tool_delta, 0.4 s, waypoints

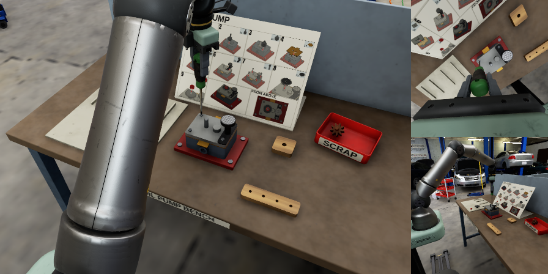R -21 499 766, 0 100 0, 53 0 -85, 33. Camera 741, -1 70 71, 100 1 0

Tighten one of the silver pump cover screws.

R500500503500500572468
